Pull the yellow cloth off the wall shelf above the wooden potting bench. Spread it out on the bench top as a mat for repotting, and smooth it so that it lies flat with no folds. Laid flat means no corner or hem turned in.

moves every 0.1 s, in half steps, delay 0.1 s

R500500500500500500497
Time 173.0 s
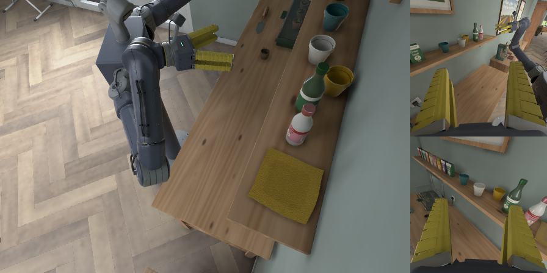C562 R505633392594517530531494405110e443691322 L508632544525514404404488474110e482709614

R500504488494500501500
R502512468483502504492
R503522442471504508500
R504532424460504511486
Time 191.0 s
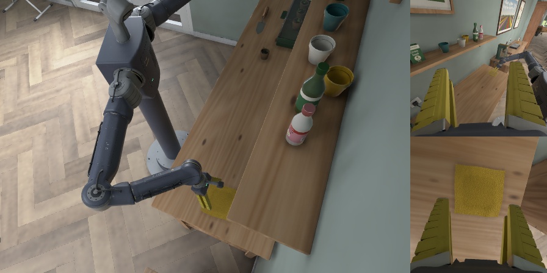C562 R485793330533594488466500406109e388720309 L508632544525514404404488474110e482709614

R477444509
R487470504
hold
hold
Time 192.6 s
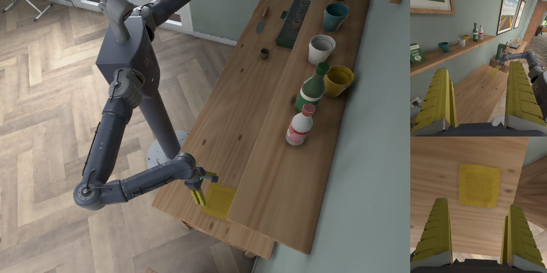C562 R481783332532594488466500406110e381720310 L508632544525514404404488474110e482709614

hold
hold
hold
hold
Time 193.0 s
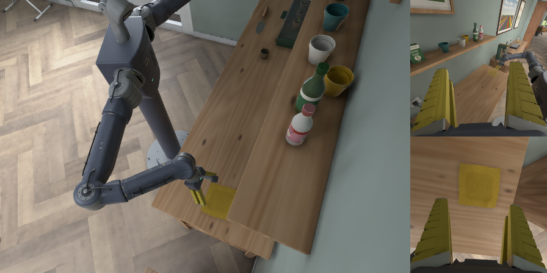C562 R481783332532594488466500406110e381720310 L508632544525514404404488474110e482709614

done
